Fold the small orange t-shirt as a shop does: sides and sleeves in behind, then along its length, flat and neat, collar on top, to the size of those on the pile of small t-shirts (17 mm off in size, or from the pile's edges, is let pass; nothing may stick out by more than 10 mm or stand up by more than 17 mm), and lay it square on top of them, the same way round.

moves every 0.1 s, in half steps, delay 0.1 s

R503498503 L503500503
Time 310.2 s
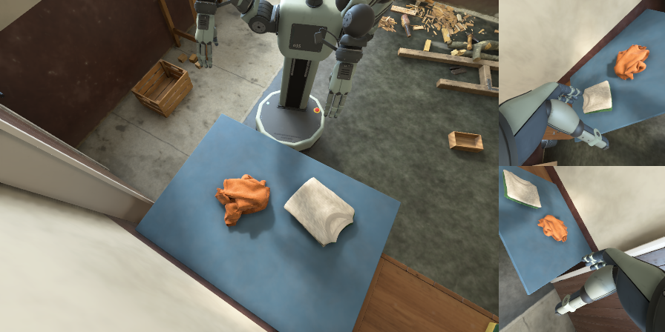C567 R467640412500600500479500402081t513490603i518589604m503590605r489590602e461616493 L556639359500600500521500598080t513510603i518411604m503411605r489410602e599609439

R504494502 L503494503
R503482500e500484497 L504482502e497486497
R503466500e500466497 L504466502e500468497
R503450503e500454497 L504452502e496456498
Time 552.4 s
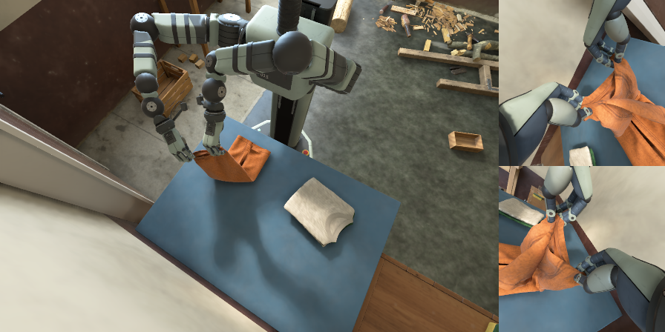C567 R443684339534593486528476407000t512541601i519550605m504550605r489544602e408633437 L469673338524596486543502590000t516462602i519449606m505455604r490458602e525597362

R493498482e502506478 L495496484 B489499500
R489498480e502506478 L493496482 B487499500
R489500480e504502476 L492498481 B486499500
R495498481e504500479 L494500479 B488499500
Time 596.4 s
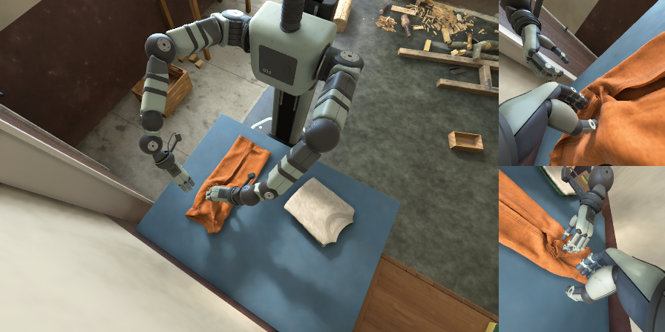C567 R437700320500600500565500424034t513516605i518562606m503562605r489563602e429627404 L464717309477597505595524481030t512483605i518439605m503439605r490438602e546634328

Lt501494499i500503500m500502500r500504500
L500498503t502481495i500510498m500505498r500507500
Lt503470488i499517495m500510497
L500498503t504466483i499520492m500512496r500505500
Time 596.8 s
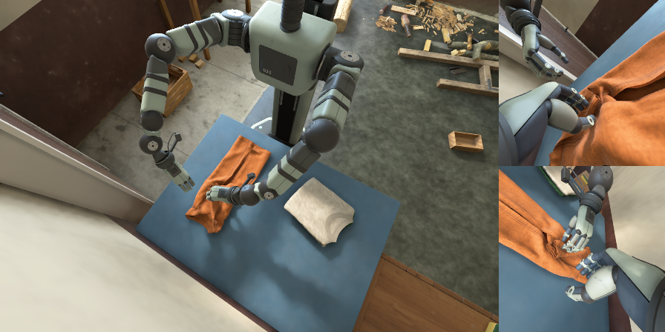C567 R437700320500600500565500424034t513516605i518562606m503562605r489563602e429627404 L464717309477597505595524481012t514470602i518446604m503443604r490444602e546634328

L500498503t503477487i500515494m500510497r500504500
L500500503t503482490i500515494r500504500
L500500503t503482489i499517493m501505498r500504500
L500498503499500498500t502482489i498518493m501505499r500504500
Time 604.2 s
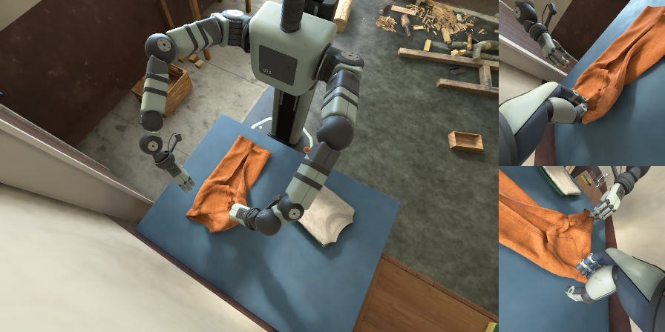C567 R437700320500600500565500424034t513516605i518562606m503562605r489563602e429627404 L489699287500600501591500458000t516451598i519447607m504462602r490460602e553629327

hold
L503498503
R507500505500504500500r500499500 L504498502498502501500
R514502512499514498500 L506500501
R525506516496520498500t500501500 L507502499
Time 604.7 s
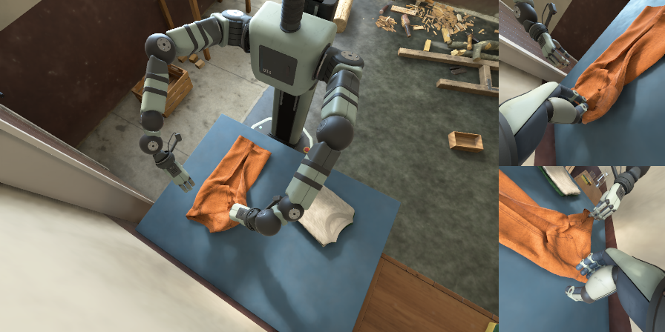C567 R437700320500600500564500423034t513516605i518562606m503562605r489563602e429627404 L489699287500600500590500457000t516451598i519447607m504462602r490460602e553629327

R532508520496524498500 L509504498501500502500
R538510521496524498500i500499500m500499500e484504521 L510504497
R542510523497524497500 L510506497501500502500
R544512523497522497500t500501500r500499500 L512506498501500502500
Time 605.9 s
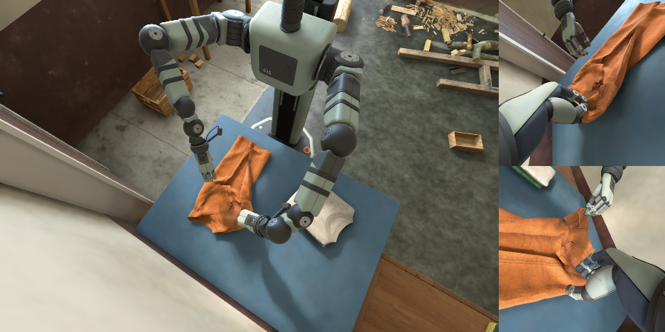C567 R459708330502600492523492403029t513518605i518560606m503560605r490561602e424626412 L494703283497600502590504457000t516451598i519447607m504462602r490460602e557635324

R529520510496514498500i500501500 L508504501500500503500
R523520510496514498500t499498500i500501500m500499500r500499500 L506502501
R516520507496514501500
R511520504497512500500
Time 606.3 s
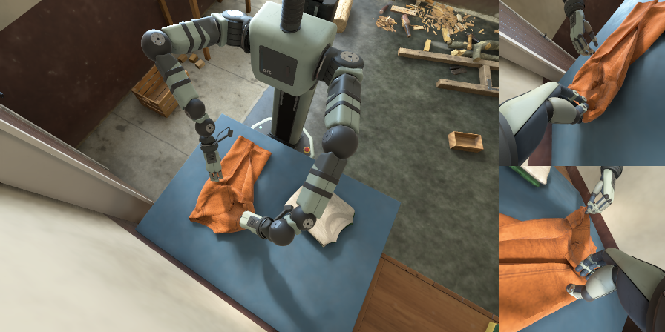C567 R465712332502599489513489402026t513520604i518559605m503559605r490560602e425628409 L496704282495600502590505457000t516451598i519447607m504462602r490460602e558636324

R505520503e498522494
R501520504
R498518504
R500516503
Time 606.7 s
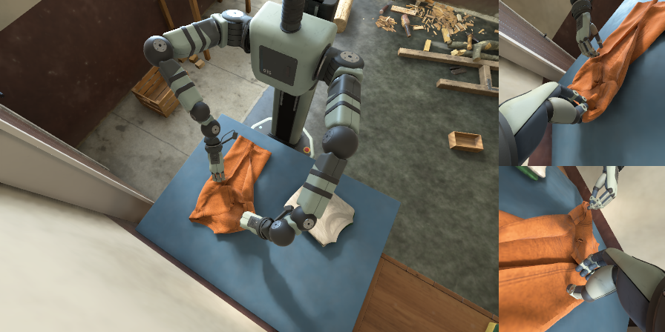C567 R466717332501599488508488401026t512520604i518558605m503558605r490559602e425632407 L496704281495600502590505457000t516451598i519447607m504462602r490460602e558637324

R501514502
R502510499t500498500i500503500m500503500r500502500
R500504497501500502500
R500502497t501496500i500504500m500504500r500504500
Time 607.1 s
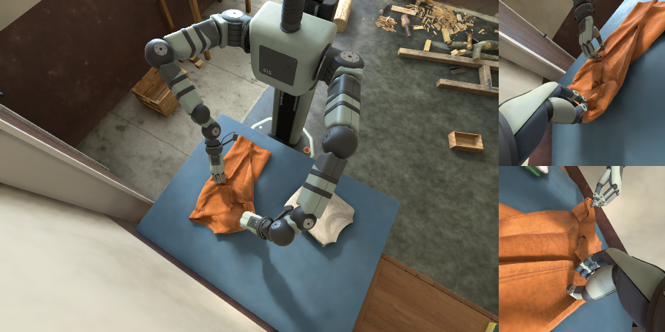C567 R466720332501599488508487401027t512519604i518559605m503559605r490560602e425634406 L496704282495600502590505457000t516451598i519447607m504462602r490460602e558637324

R502502496503500500500t501496500i500503500m500503500 L501498504
R501500494504500499500t500495500i500503500m500503500r500503500
R501500494t501494500i500504500m500504500r500504500
R502500496503500500500
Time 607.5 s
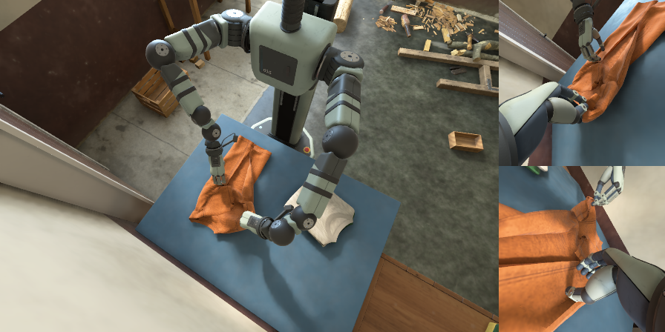C567 R467720331501599490508490401036t512515604i518563605m503563605r490564602e426634405 L496704282495600502590505457000t516451598i519447607m504462602r490460602e558636324

R502500496t500494500i500504500m500504500r500504500
R502500496501500502500
R502500496501500502500t501492500i500505500m500505500r500505500
R500500497t501495501i500503500m500503500r500503500
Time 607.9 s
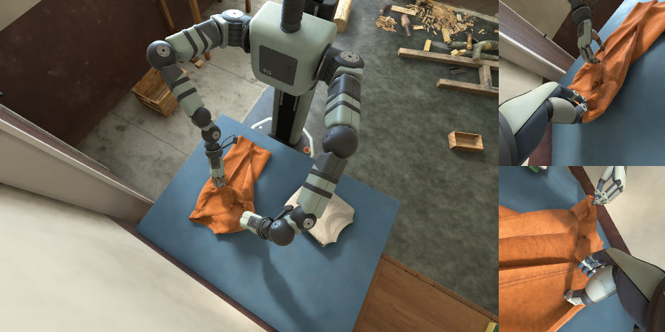C567 R467720329501600492508492401045t512510604i518567605m503567605r490568602e428633404 L496704282495600502590505457000t516451598i519447607m504462602r490460602e558636324

R500500497502500499500t501492500i500505500m500505500r500505500
R500500497t501495500i500502500m500503500r500502500
R500500497t501492500i500505500m500505500r500505500
R502500496501500502500t500494500i500503500r500503500
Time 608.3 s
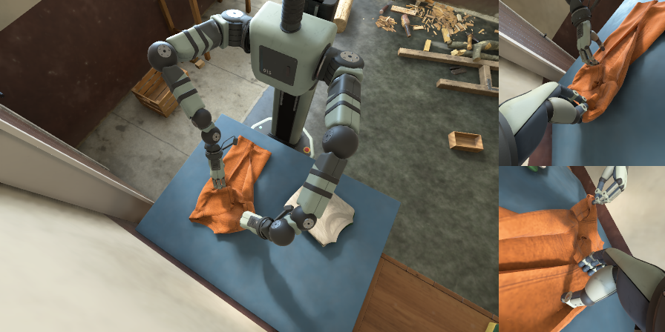C567 R467720328501600493508493401055t513504604i518572605m503572605r489573602e428633403 L496704282495600502590505457000t516451598i519447607m504462602r490460602e558636324

R502500496t500492499i500505500m500507500r500505500
R502500496t500495499m500504500
R499500496t500493499i500505500m500505500r500505500
R499500496
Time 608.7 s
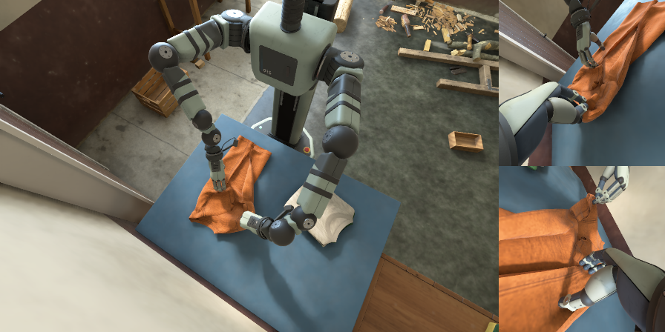C567 R467720327500600494508494401067t513498604i518577605m503578605r489577602e430633401 L496704282495600502590505457000t516451598i519447607m504462602r490460602e558636324

R500500497502500499500t500494499i500505500m500505500r500505500
R502500496t500497500i500503500m500503500r500503500
R502500496t500495499i500504500m500506500r500505500
R502500496t500498500r500503500
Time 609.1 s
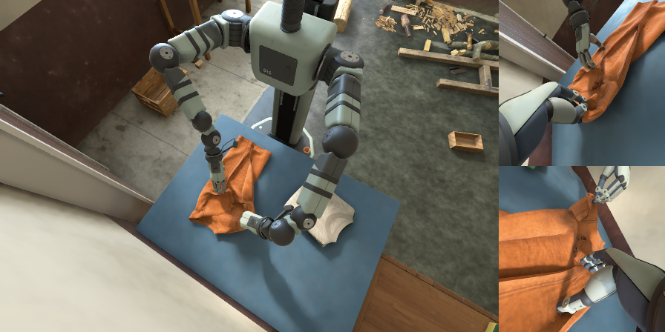C567 R467720326501600495508495400078t513492604i518583605m503582605r489582602e430633401 L496704282495600502590505457000t516451598i519447607m504462602r490460602e558636324

R500498497t500496499i500504500m500508500r500505500
R500498497m500506500
Rt501498499
Ri500501500m500499500
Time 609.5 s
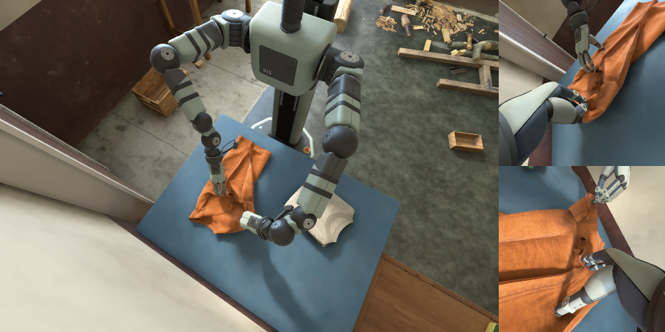C567 R467720324501600495508495400081t513488603i518587605m503589605r489588603e431633400 L496704282495600502590505457000t516451598i519447607m504462602r490460602e558636324

Rt500500499
Rt500501500
Rt500502500
Rt502502502
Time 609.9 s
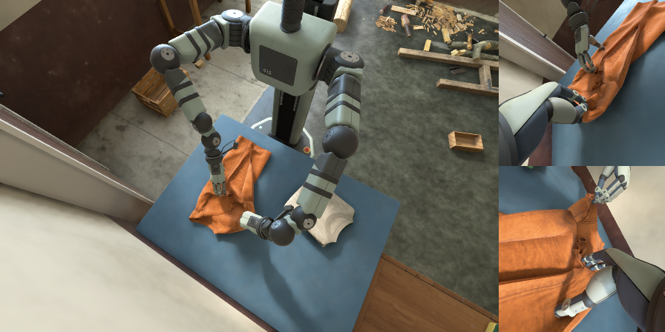C567 R467720324501600495508495400081t513488602i518588605m503589605r489588603e431633400 L496704282495600502590505457000t516451598i519447607m504462602r490460602e558636324

R498500501 L499498506
hold
Rt498502501
hold
L501498504
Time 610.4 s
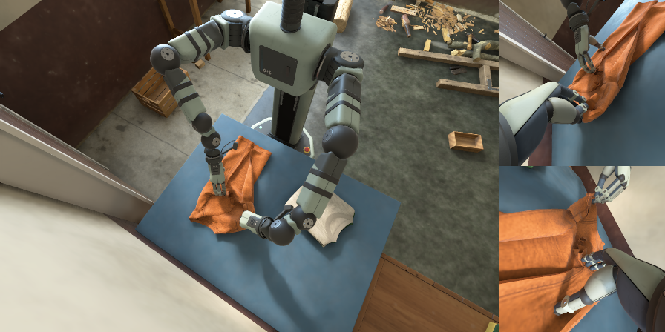C567 R467720324501600495508495400081t514489603i518588605m503589605r489588603e431633400 L496704282495600502590505457000t516451598i519447607m504462602r490460602e558636324

Rt498502500
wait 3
Rt500501500
hold
hold
R500492503498498501500t501503501i500499501m500498500r500499500
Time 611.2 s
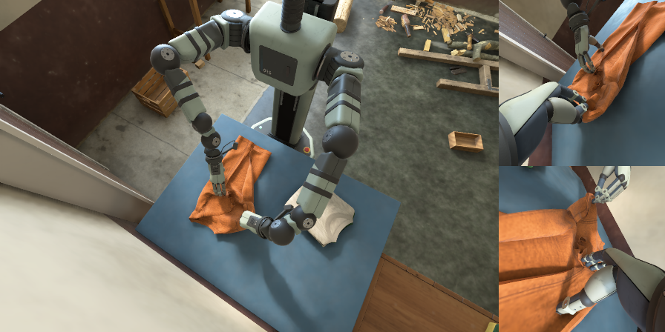C567 R467720324501600495508495400081t512491603i518588605m503589605r489588603e431633400 L496704282495600502590505457000t516451598i519447607m504462602r490460602e558636324

R501486504496496501500t501505502i500497501m500496500r500497500
R501480504494496499500
R501478507494498499500i499500500m500499500r500500499
R499476506494498499500t500501500i500499500r500498500
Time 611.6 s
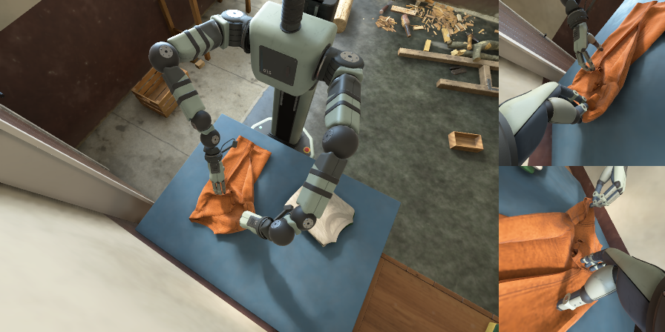C567 R467718325501600492510492401077t513495605i518585606m503585605r489586603e430632401 L496704282495600502590505457000t516451598i519447607m504462602r490460602e558636324

R499476506496496498500t500510501i500497501m500497500r500495500
R497478503499488498500t500499500i500501500m500499500r500499500
R494480499500482500500t500501499i500499499m500496500r500497500
R492482496501478502500i500496499m500495500r500496500
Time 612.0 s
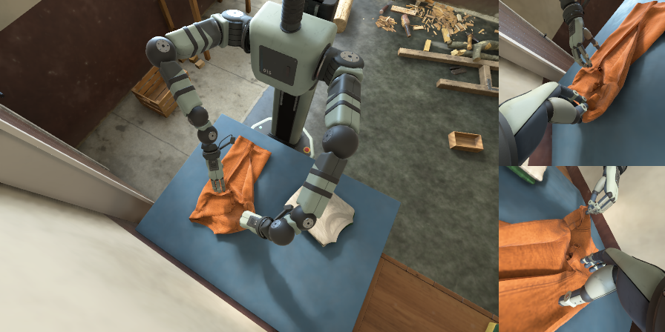C567 R466713325502600490516490402073t513499606i518584606m503584605r489583602e428630404 L496704282495600502590505457000t516451598i519447607m504462602r490460602e558636324

R488482494501476502500t500503499i500492499m500494500
R485480491503476500500t500503500i500494499m500495500r500495500
R484480490503478500500t500505500i500494499m500495500r500495500
R484482490501478502500t500505500m500495500r500495500
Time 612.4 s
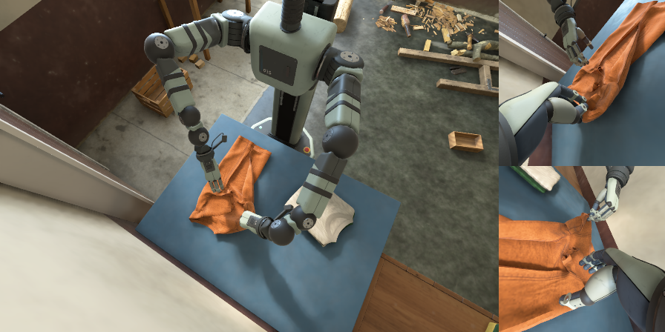C567 R464709323503600492532492406062t513501605i517576605m503577605r490577602e428628406 L496704282495600502590505457000t516451598i519447607m504462602r490460602e558636324

R485486491501478502500t500505500i500495500m500495500r500495500e500506497
R485486491503478500500t500504500i500494500m500495500r500495500
R485486491503478500500t500505500m500495500r500494500
R487488493501478502500t500508500i500495500m500495500r500495500
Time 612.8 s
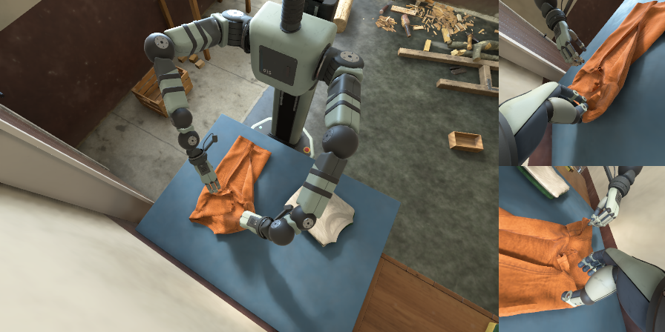C567 R460707321503600494547493412050t513507605i517569605m503571605r490571602e428628405 L496704282495600502590505457000t516451598i519447607m504462602r490460602e558636324

R491490495501478502500t500504500i500495500m500495500r500495500
R496494498501486502500t500504500m500495500r500495500
R498496501i500499500m500499500
Rt500513498i500493499m500496499
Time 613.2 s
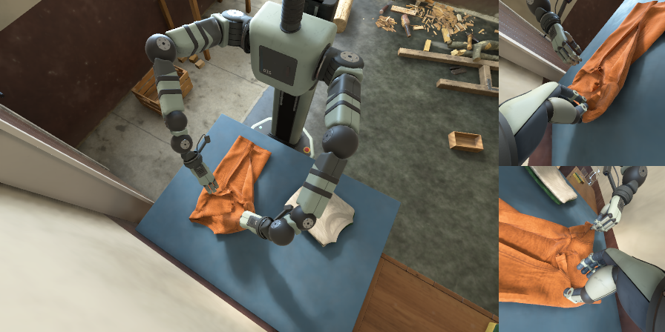C567 R459705320503600496557495418039t513513605i517564605m503565605r490565602e429627404 L496704282495600502590505457000t516451598i519447607m504462602r490460602e558636324

R500498503t499500500i500499500m500499500
R501498502500502500500t500501500i500499500m500497500r500498500
R503502500499514498500t500504499i500498500
R504504499497524500500t501514497i500493499m500496499r500496500
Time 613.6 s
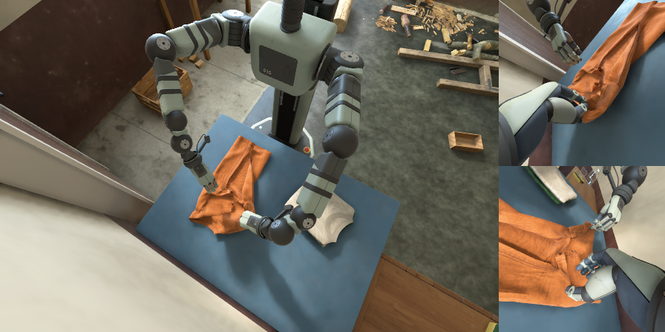C567 R459705320503600496556495417032t513517604i517561605m503562605r490563602e429627404 L496704282495600502590505457000t516451598i519447607m504462602r490460602e558636324

R504506499497530500500t500501500i500498500m500498500
R504506499497532500500t500503500i500498500m500498500r500496500
R506510498496532498500t501512497i500493498m500495499
R506512498496532498500t500499501i500499500m500498500r500497500
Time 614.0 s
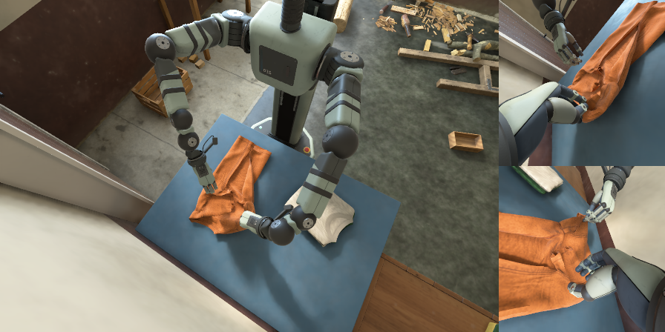C567 R460707319502600493537493407022t513524603i517557605m503559605r490558602e429627404 L496704282495600502590505457000t516451598i519447607m504462602r490460602e558636324

R506512498497532500500t499497502i500500501m500496501r500497500
R507510497497532500500t500501500i500500501m500499500r500496500
R507510497496532501500t500498501i500501501m500500501r500499500e509514485
R507512497496532501500t500502500i500498500m500498500r500496500
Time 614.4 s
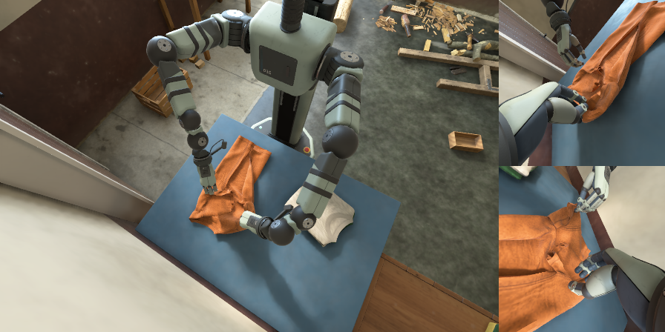C567 R461709317501600490515490402015t513527604i517554605m504556605r490554602e430628403 L496704282495600502590505457000t516451598i519447607m504462602r490460602e558636324

R506514498497532500500i500496500m500496500
R504514499496532498500t500504500i500495500m500495500r500495500
R503514500496530498500i500496500m500495500
R503516500497528500500t500505498i500497499m500498499
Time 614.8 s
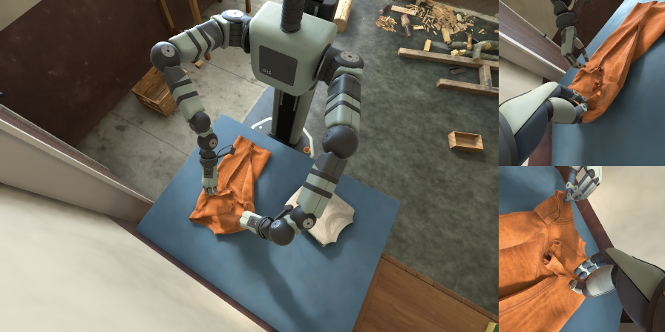C567 R462712316499599488492488401010t513528604i517551605m504552605r490550602e432631399 L496704282495600502590505457000t516451598i519447607m504462602r490460602e558636324

R501516502498518501500t502516494i500491497m500495498
R501518502498508501500t500499500i500501500m499500500
R500522503t501506498i500496499m500497499
R500522503t501508497i500494498m500497499
